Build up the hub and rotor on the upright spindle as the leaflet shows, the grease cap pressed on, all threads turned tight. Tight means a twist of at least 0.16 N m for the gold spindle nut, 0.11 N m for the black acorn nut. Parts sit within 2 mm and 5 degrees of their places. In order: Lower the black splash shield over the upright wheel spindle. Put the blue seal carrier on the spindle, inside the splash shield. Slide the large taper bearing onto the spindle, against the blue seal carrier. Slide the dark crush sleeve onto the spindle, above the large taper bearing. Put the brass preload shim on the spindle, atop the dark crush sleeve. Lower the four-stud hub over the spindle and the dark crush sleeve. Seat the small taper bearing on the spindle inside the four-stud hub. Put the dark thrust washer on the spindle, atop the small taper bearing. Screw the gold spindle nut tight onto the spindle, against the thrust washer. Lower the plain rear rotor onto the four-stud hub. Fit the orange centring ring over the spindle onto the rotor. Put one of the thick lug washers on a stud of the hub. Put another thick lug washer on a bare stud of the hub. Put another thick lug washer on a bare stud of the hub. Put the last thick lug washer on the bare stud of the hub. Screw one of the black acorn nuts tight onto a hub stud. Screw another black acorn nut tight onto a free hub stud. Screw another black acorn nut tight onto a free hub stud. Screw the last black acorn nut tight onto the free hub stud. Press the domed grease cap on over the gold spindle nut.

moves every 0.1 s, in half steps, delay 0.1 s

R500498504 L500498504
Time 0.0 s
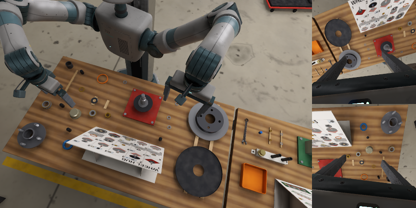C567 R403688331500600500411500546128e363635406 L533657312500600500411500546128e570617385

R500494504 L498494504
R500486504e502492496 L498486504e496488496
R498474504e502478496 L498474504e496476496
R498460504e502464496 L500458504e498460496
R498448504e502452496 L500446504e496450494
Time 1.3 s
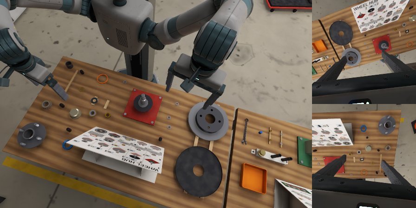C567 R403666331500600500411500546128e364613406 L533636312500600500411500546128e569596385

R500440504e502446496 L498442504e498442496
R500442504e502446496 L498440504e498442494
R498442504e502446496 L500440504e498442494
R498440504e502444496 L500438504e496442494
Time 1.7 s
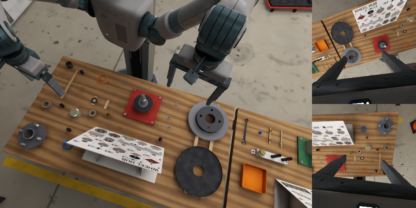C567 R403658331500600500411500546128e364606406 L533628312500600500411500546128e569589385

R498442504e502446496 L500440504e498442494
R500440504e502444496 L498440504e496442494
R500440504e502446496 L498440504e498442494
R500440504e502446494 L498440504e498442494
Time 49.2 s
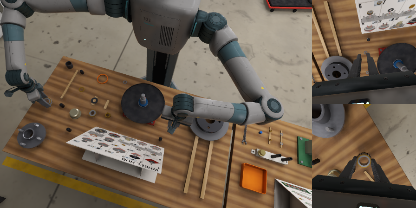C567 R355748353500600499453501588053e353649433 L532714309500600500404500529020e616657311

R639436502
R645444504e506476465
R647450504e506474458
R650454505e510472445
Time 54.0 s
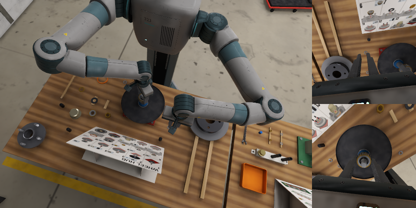C567 R495729354500600500453500588053e416632349 L533714308500600500404500529020e616657311

R499508502
R499512502
R499524502e505516496
R499536502
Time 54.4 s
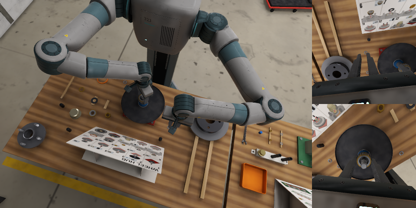C567 R495731354500600499453500588053e416633348 L533714308500600500404500529020e616657311

R499544504
R499544502
R499536504
R499528504
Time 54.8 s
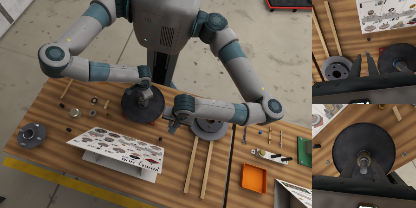C567 R495738354500600500453500588053e417639347 L533714308500600500404500529020e616657311

R499516504
hold
hold
hold
R499502502500500500511
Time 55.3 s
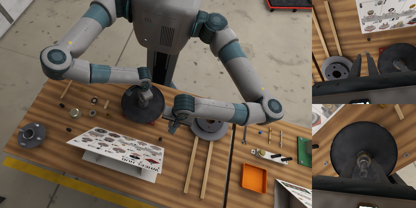C567 R495740354500600499453500588053e417640347 L533714309500600500404500529020e616657311

hold
R499502502
hold
R499486502
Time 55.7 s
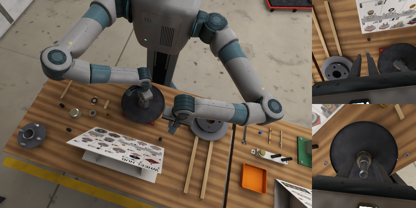C567 R495741354500600500453500588064e417641347 L533714308500600500404500529020e616657311

R499466502
R499436502
R499410502e488430516
R499390502e490414522
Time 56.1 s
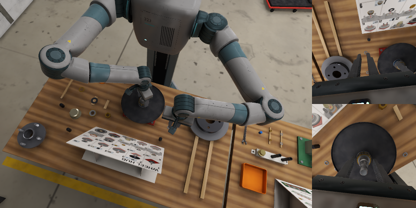C567 R495735354500600499453500588064e416635348 L533714308500600500404500529020e616657311

R499378502e487408527
R476388505e463422538
R439410506e427440556
R398442508e393466574
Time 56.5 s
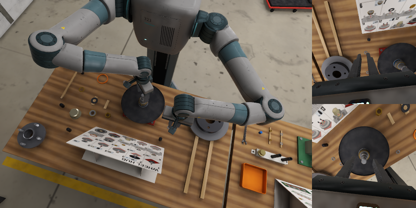C567 R494720354500600499453501588064e414624351 L533714309500600500404500529020e616657311

R366476507
R350502510500500500491
R346518509
R346528509e368538615
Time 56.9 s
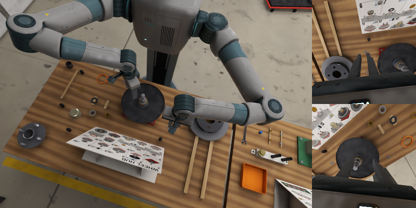C567 R473714354500600499453501588055e390622368 L532714309500600500404500529020e616657311

R346532509e376540623
R347534511501500502500e386540628
R346536515e396542634
R348538521e406544639
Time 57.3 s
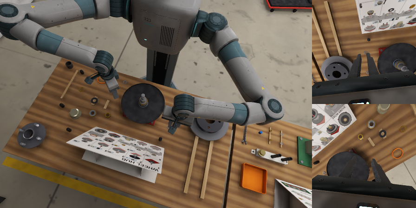C567 R449719355501600499452501588055e371629388 L532714309500600500404500529020e616657311

R349538531e418544644
R354538542e425546652
R358538555e438546655
R365538570
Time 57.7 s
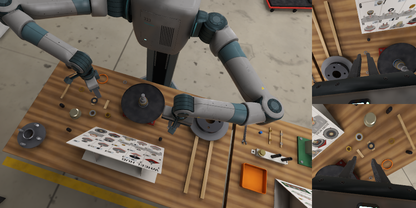C567 R429724359501600500452501588055e361634406 L532714309500600500404500529020e616657311

R372538582
R380538595
R389538604
R399536614
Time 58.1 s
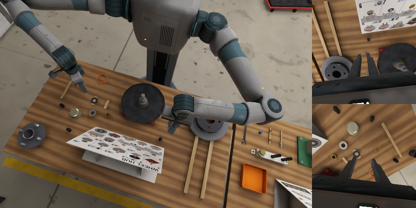C567 R405731372501600499452501588055e352645441 L532714309500600500404500529020e616657311

R407536622
R413536629
R418536629
R418534631e555560676
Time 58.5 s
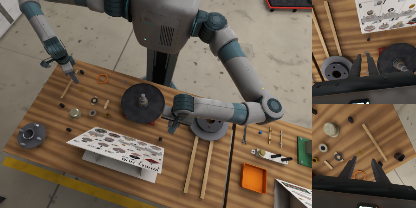C567 R390737391501600499452501588055e356654471 L532714309500600500404500529020e616657311

R418534631e567556672
R421532626e574554655
R428532620e575540636
R436526605e567530605
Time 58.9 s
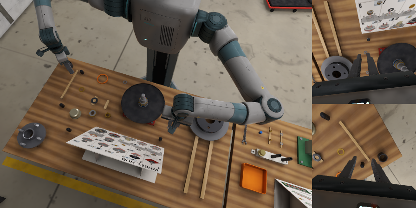C567 R379742409501600499452501588055e364661492 L532714309500600500404500529020e616657311

R447522587e556520581
R463516563
R478508538
hold
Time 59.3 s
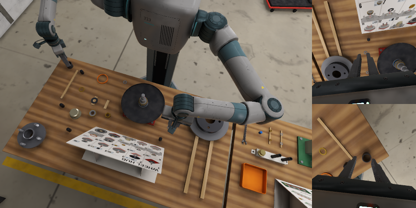C567 R370746423500600499453501588055e374665508 L532714309500600500404500529020e616657311

hold
hold
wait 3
R504498501
R504496499
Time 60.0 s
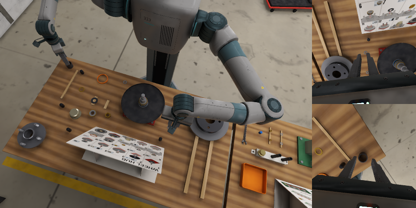C567 R368747426500600500453500588055e375665510 L532714309500600500404500529020e616657311

hold
hold
hold
R506524500
R508548500e488500483
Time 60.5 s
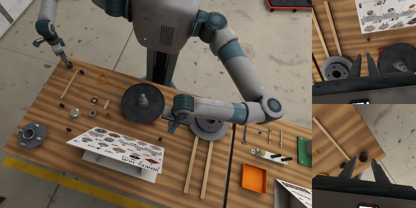C567 R369746425500600500453500588055e375665509 L532714309500600500404500529020e616657311

R508560500502500499500e485504479
R506558500e485502479 L502498501
R504546501e486496481
R502534501e487488483
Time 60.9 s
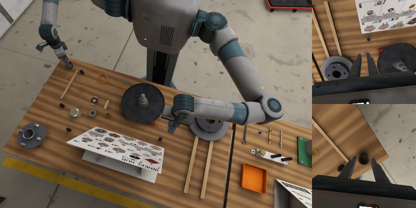C567 R369755425500600501453500588055e373665506 L532714309500600500404500529020e616657311

R502522501e489490485
R502510501e494494493
Re496498495
hold
